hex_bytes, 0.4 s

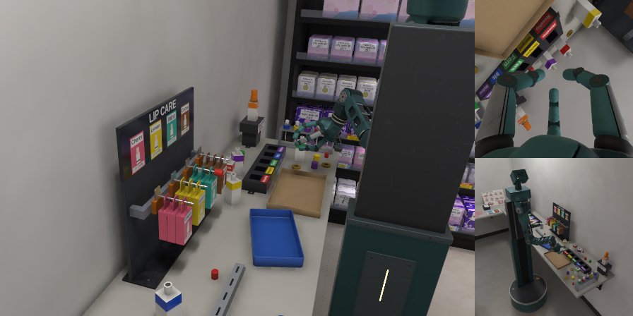R 255 526 1337, -84 54 8, -55 -82 -15, 36, tips 0 -26 152, 23 13 152, -23 13 152. Base. Camera 708, 2 41 91, 100 -5 0

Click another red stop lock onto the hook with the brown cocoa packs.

5955CB654B2E87A658C2F800800800800800800800800800800800800
